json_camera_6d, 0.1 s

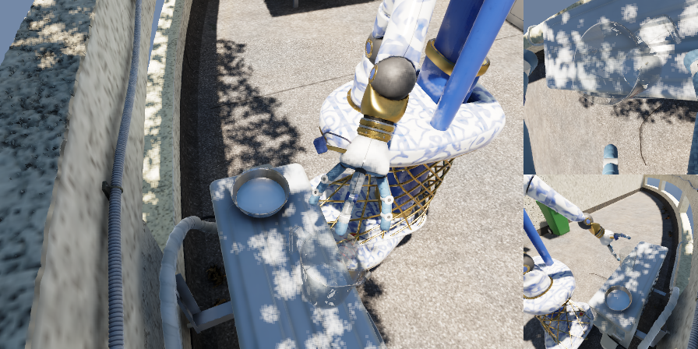R 157 76 628, -25 95 21, 34 -11 93, 142, tips 0 -82 147, 71 41 147, -71 41 147. Camera 728, -4 -64 -77
{"arm": {"position": [0.157, 0.076, 0.628], "rotation": [-0.906, -0.306, 0.291, 0.338, -0.113, 0.934], "gripper": 0.142, "thumb": [0.000, -0.082, 0.147], "index": [0.071, 0.041, 0.147], "middle": [-0.071, 0.041, 0.147]}}

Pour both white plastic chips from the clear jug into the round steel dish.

{"arm": {"position": [0.156, 0.079, 0.628], "rotation": [-0.907, -0.306, 0.290, 0.337, -0.114, 0.935], "gripper": 0.142, "thumb": [0.000, -0.082, 0.147], "index": [0.071, 0.041, 0.147], "middle": [-0.071, 0.041, 0.147]}}
